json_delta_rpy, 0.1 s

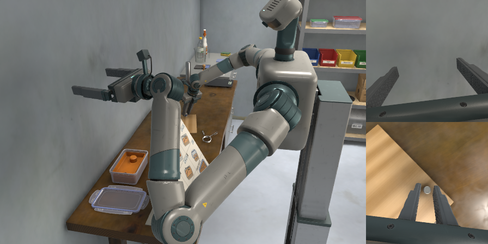R 555 -707 34, 29 -25 -92, -65 -76 0, 27. L 605 304 593, 95 -31 -8, -30 -95 9, 128. Base. Camera 142 1137 907, 21 -87 -44, -97 -22 -2

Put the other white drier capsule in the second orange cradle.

{"right": {"grip": 0.00}}
